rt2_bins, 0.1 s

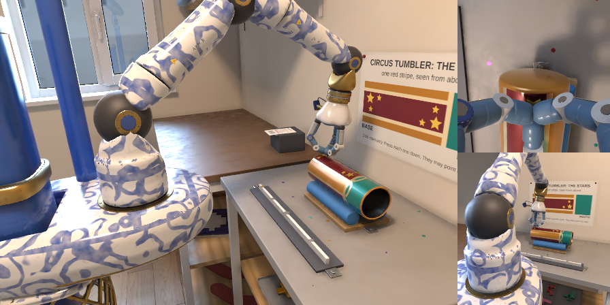R 574 89 122, -14 10 -98, 87 -46 -17, 0, tips 0 -8 133, 7 3 134, -6 3 133. Base. Camera 104 -671 429, 23 92 -32, 96 -26 -6

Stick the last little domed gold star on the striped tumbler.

0 125 129 133 128 120 127 253 128 124 128 132 130 128 124 130 129 128 128 128
